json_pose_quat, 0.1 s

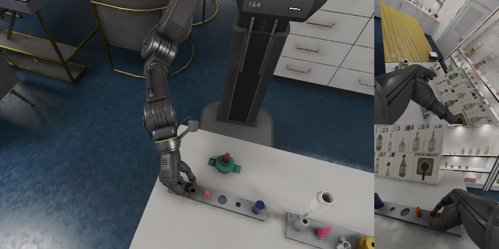R 646 -152 26, 12 63 -77, 98 -19 0, 6, tips 13 26 104, 13 53 105, 5 37 60, -8 34 53, -18 33 48. L 534 215 406, 79 -53 -32, -42 -84 35, 81, tips 13 10 103, 18 -89 104, 3 -89 105, -11 -90 102, -24 -88 86. Base. Camera 882 -117 640, -57 -11 -81, -20 98 0
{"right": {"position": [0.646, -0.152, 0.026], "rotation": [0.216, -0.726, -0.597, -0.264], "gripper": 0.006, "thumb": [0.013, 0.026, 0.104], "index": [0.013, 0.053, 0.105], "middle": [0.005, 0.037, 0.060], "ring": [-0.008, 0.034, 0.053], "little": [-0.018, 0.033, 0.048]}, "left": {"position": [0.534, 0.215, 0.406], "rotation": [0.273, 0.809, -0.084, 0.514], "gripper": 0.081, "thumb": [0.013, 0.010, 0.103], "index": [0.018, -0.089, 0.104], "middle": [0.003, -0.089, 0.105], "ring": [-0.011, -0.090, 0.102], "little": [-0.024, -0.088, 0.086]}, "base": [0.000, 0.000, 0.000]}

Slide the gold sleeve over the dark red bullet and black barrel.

{"right": {"position": [0.644, -0.150, 0.039], "gripper": 0.000, "thumb": [0.013, 0.034, 0.102], "index": [0.014, 0.047, 0.103], "middle": [0.005, 0.036, 0.057], "ring": [-0.008, 0.034, 0.051], "little": [-0.018, 0.033, 0.046]}}
